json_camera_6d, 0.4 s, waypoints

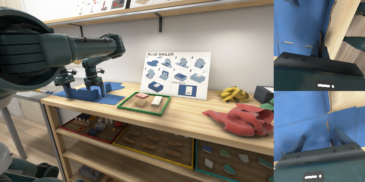R -269 21 874, 8 89 45, 92 10 -37, 100. L -439 22 851, 18 94 28, -39 33 -86, 8. Base. Camera 321, -3 -94 -34
{"right": {"position": [-0.269, 0.021, 0.874], "rotation": [0.378, -0.450, 0.809, 0.922, 0.104, -0.373], "gripper": 0.100}, "left": {"position": [-0.439, 0.022, 0.851], "rotation": [0.904, -0.048, -0.424, -0.387, 0.326, -0.863], "gripper": 0.008}, "base": [0.000, 0.000, 0.000]}

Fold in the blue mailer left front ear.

{"right": {"position": [-0.267, 0.033, 0.876], "rotation": [0.376, -0.443, 0.814, 0.922, 0.090, -0.376], "gripper": 0.100}, "left": {"position": [-0.455, 0.015, 0.864], "rotation": [0.904, -0.050, -0.424, -0.388, 0.320, -0.864], "gripper": 0.038}, "base": [0.000, 0.000, 0.000]}
